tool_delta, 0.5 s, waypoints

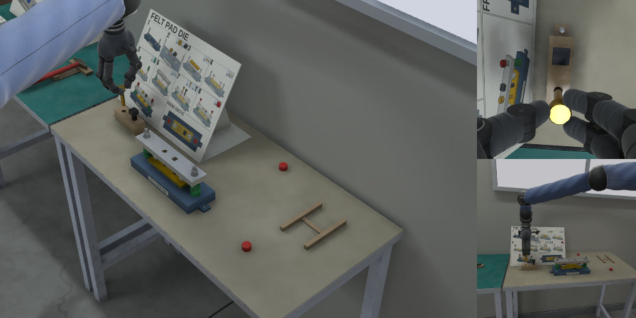R -336 1089 1693, 1 100 0, -75 1 -66, 12, tips 0 -18 176, 15 16 178, -15 18 178. Base. Camera 1221, 0 63 78, 100 0 0

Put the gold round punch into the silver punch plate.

R599514461500500500488t500510496i500494498m500491497 B500500500
